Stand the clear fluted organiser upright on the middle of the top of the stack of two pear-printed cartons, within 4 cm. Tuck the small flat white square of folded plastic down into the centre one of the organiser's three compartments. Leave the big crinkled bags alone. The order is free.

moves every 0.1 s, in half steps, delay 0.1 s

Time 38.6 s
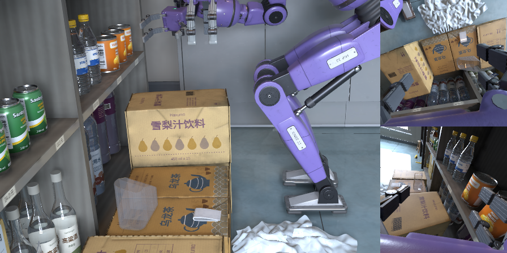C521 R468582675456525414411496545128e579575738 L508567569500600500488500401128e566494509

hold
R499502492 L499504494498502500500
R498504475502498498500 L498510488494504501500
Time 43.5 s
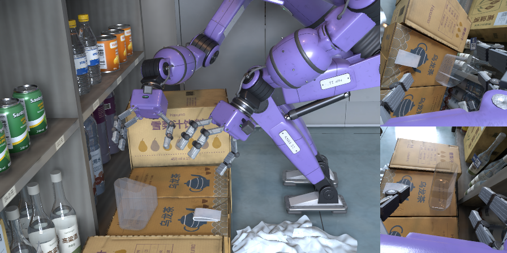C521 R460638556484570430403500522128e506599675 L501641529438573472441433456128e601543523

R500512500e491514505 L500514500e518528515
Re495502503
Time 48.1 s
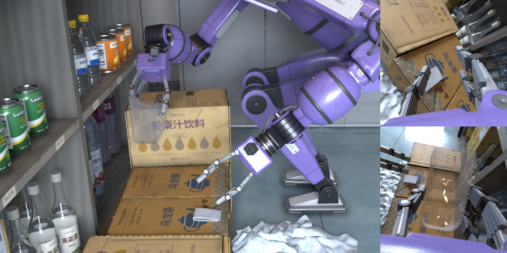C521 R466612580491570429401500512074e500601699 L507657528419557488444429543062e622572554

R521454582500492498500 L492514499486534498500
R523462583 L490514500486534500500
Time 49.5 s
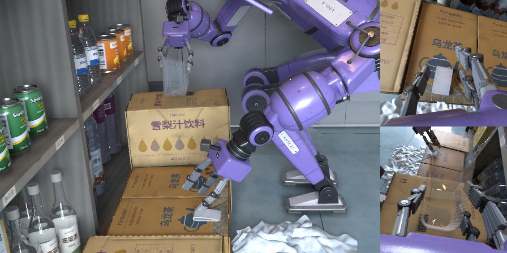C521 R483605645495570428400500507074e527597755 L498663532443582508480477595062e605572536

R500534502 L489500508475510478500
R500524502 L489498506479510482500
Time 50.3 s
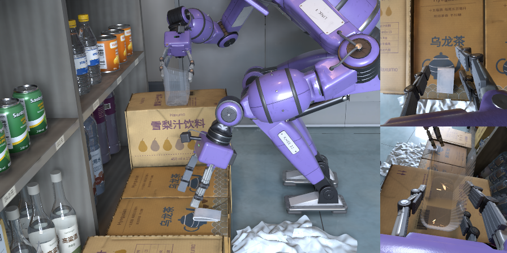C521 R483613645495570428400500507074e530599756 L495663534459591495487500599062e599577536

L498508500502500488500
L496514499503500482500
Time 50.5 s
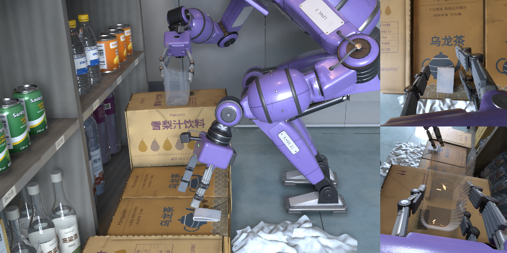C521 R483613645495569428400500507074e530599756 L495664534461592495487500599062e597577534

L494520501504500476500
L492524501505500470500
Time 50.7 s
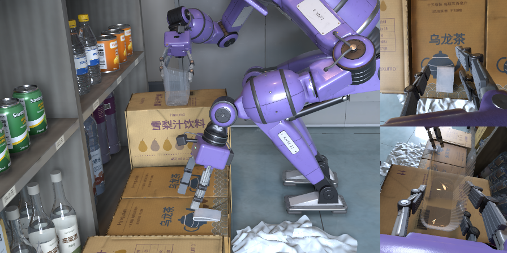C521 R483613645495569428400500507074e530599756 L494666534469595496487500599062e591578531

L494524499503500468500
L494522499503500470500
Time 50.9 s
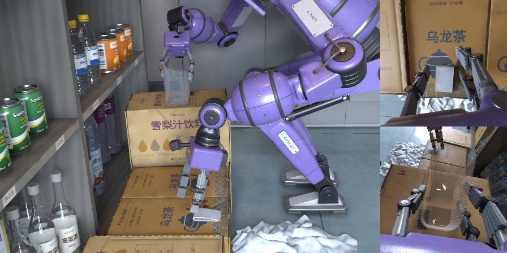C521 R483613646496570428400500507079e530599756 L494668534480598498487500599062e583578528

L494520499504500474500
L494520499503500480500
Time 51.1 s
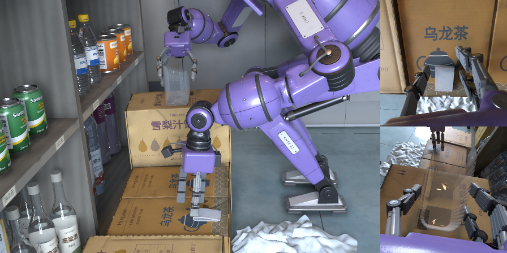C521 R483613645495570428400500507112e530599756 L493671533493600499487500599062e575579526

L496520499502500486500
L498518502501500492500
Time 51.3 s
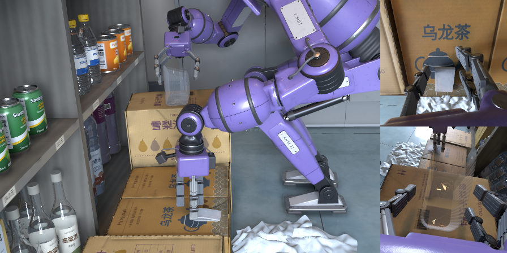C521 R483613645495570428400500507112e530599756 L492673533497600500487500599062e571580526

L500516500501500496500
L500516500
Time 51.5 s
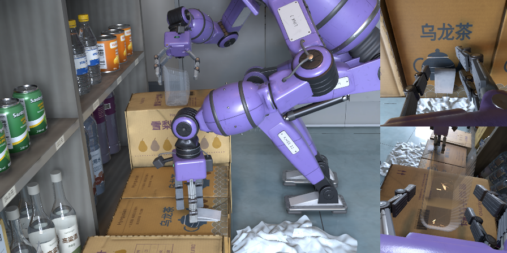C521 R483613645495570428400500507112e530599756 L492675533500600500487500599062e570581526

L500514500500500500480
L500512500
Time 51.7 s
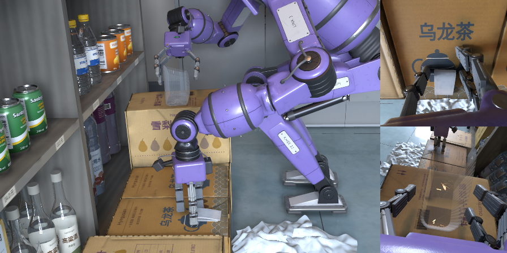C521 R483613646495569428400500507112e530599756 L492676533500600500487500599062e569582526

L500514500
hold
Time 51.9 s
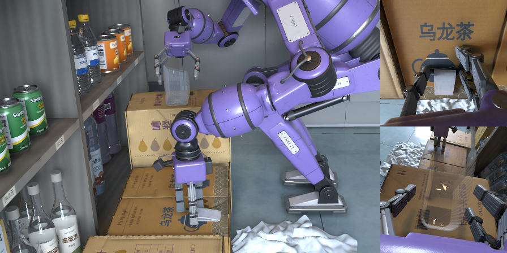C521 R483613646495569428400500507112e530599756 L492676533500600500487500599061e570582526

hold
hold
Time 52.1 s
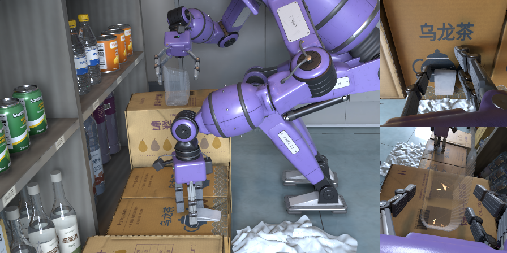C521 R483613646495569428400500507112e530599756 L492676533500600500487500599043e569582526

hold
hold
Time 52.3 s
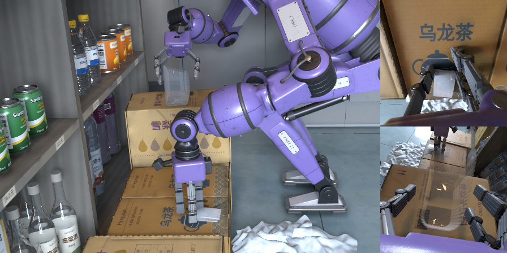C521 R483613646495569428400500507112e530599756 L492676533500600500487500599043e569582526

hold
hold
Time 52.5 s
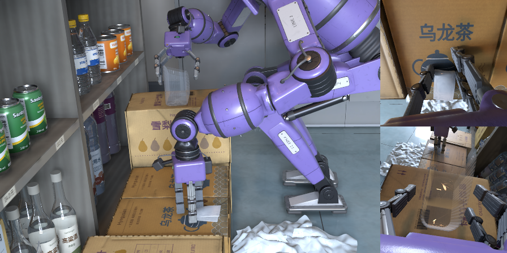C521 R483613646495569428400500507112e530599756 L492676533500600500487500599043e569582526

R499496508 L502510502502500500500
R501490518502500500500 L502502502504502503500
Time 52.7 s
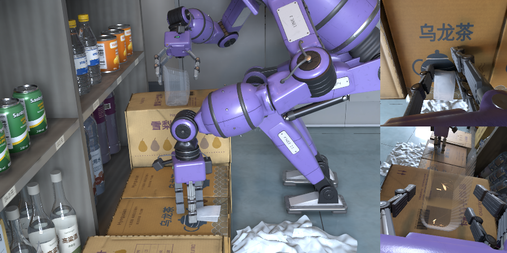C521 R483612646495569428400500507112e531598756 L492676533500600500487500599042e570581526

R503482533506500501500 L501486506507504505500
R505474545506500499500 L500468510509508508500
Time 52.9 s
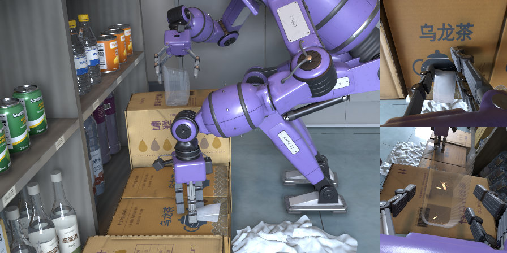C521 R484611650495571430400500507112e531596759 L492675534498600503488497599042e571580526

R505468554506502499500 L498452510511512510500
R505470558508500499500 L498444510513512510500
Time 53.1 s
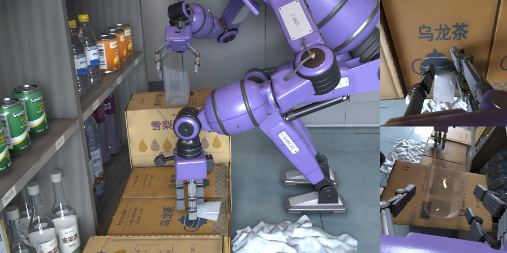C521 R484607656495573431400500507112e532592763 L492669535495600507493493600042e574577525

R502474563510496500500 L496444510515512510500
R499482567512494498500 L496450510513510510500
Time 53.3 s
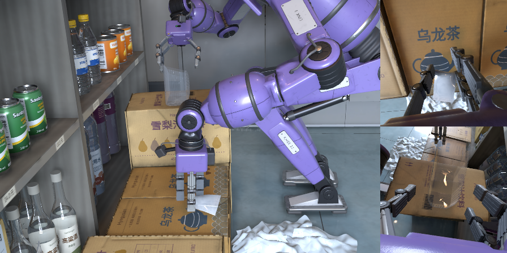C521 R485605661495574433400500507112e533587768 L492664536492599511497489599042e576573523

R499490569516490499500 L499458508511508508500
R497498566516486499500 L501468506509508506500
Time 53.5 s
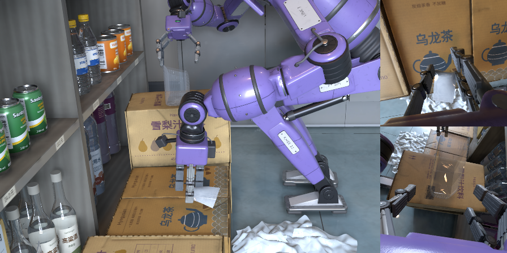C521 R485603670498579439400500503112e533581772 L492658537488598516502484599042e579571523

R496500552512490500500 L499478504505506505500
R495500532508494499500 L500488502504502503500
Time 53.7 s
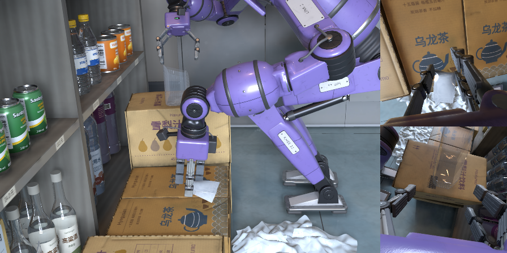C521 R484603676500582442400500499112e534577775 L492655538487597519505482598042e580569522

R497502516 L500496500
R499502504502498500500
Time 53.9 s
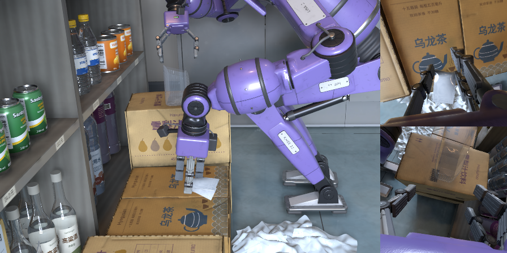C521 R484603678502583444400500497112e534576776 L492655538487597520505481598042e580569522

R500500500
L500500500
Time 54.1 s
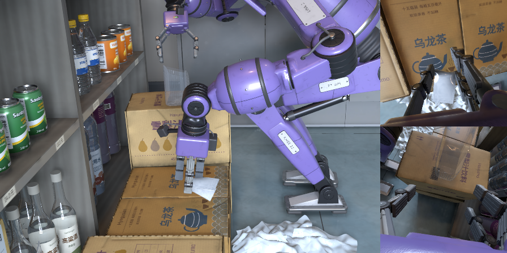C521 R484603679502583444400500497112e534576776 L492655538487597520505481598042e580569522

L500498502
L499488508504504503500
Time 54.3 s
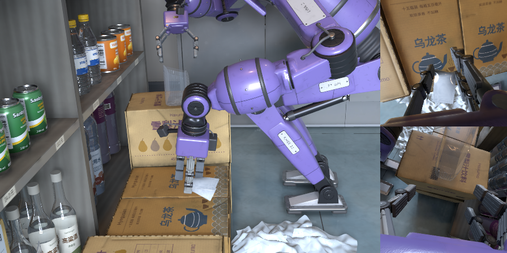C521 R484603678502583444400500497112e534576776 L492655538487597520505481598042e580569522

L499476518507508505500e513500504
L497454534511512510500
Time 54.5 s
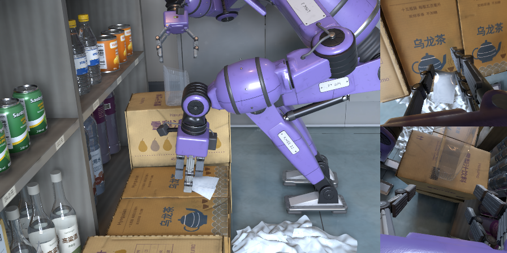C521 R484603678502583444400500497112e534576776 L491652540485596523508478597042e581569523

L496434550516516515500
L495422558520518515500
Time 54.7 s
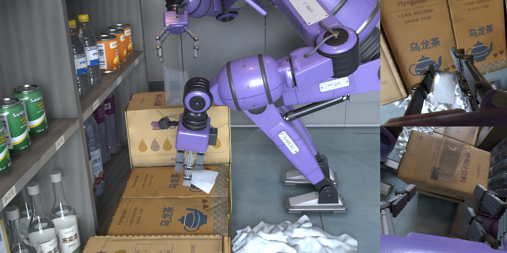C521 R484603678502583444400500497112e534576776 L491647543483595527513475596042e584567523

L494420562521520518500
L494418562523520518500
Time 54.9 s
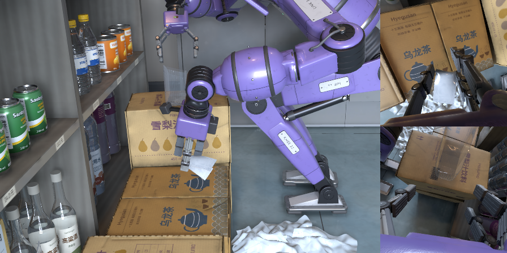C521 R484603678502583444400500497112e534576776 L490636552478590538524468591042e587566523

L494416562523520518500
L494418562521522518500
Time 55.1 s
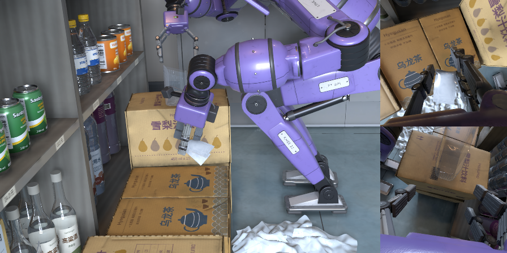C521 R484603678502583444400500497112e534576776 L490626558475585547533462586042e589565524

L494418564521522518500e503512507
L494416564524520516500
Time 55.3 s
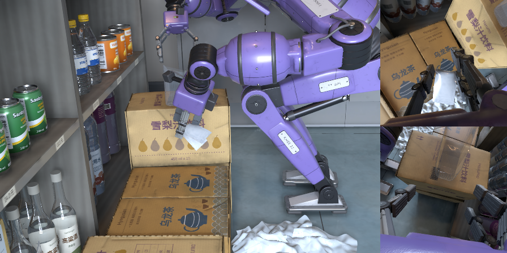C521 R484603678502583444400500497112e534576776 L489617565474579555543458580042e589566524

L496416564524520516500
L494416562523522518500
